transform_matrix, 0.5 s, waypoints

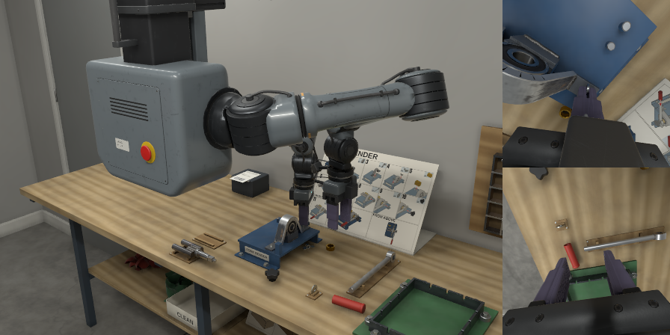R 380 -239 209, 0 0 -100, 100 0 0, 52. L 549 3 73, 0 0 -100, 91 41 0, 2. Base. Camera -702 -908 818, 70 63 -34, 67 -75 -3
right matrix: -0.002 1.000 0.005 0.380 1.000 0.002 -0.002 -0.239 -0.002 0.005 -1.000 0.209; gripper: 0.052
left matrix: -0.413 0.911 -0.004 0.549 0.911 0.413 -0.001 0.003 0.000 -0.004 -1.000 0.073; gripper: 0.002
base: 0.000 0.000 0.000

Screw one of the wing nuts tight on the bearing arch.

right matrix: -0.002 1.000 0.004 0.380 1.000 0.002 -0.002 -0.238 -0.002 0.004 -1.000 0.209
left matrix: 0.649 0.760 -0.003 0.549 0.760 -0.649 0.002 0.003 0.000 -0.003 -1.000 0.073; gripper: 0.000
